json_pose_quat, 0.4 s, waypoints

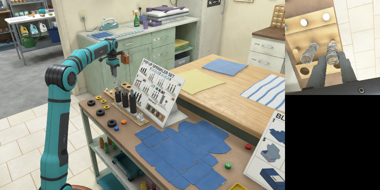R 849 166 130, 0 0 -100, 38 92 0, 25. Base. Camera -327 -784 793, 74 45 -49, 50 -87 -4
{"arm": {"position": [0.849, 0.166, 0.130], "rotation": [0.000, -0.194, -0.981, 0.000], "gripper": 0.025}, "base": [0.000, 0.000, 0.000]}

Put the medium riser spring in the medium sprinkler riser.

{"arm": {"position": [0.815, 0.128, 0.223], "rotation": [0.001, -0.188, -0.982, 0.001], "gripper": 0.015}}
